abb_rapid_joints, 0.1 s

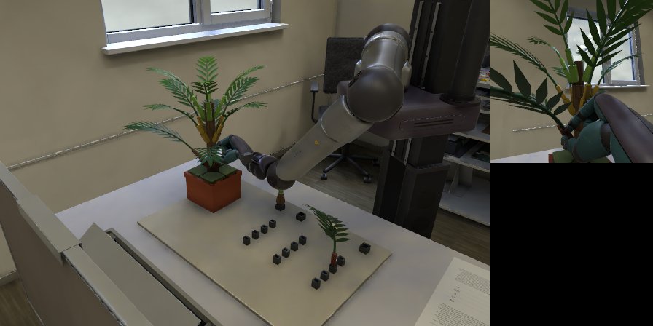R joints -54 94 -36 105 -70 51 -138, 505 -111 198, 72 -53 -45, -14 -74 65, 0, tips 16 36 124, 16 55 126, 6 45 63, -11 43 56, -22 42 51. Torso joints 825. Base. Camera 666 879 673, -22 -86 -45, -97 25 -1
MoveAbsJ [-54.3,94.4,-36.3,105.3,-70.4,51.2,-138.1], vmax, fine, tool0;
g_MoveTo 0.0;
Set_thumb [15.8,35.9,123.8];
Set_index [16.1,54.8,125.9];
Set_middle [6.2,44.9,63.1];
Set_ring [-10.5,43.4,55.6];
Set_little [-22.2,42.2,50.7];
Set_torso [824.6];
Set_base [0.0,0.0,0.0];

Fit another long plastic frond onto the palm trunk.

MoveAbsJ [-54.3,94.9,-36.5,105.6,-71.3,51.0,-139.0], vmax, fine, tool0;
Set_thumb [16.9,47.5,119.8];
Set_index [18.2,42.3,121.6];
Set_middle [6.2,45.0,63.0];
Set_ring [-10.7,43.7,55.4];
Set_little [-21.8,42.2,50.6];
Set_base [-0.1,0.1,0.0];
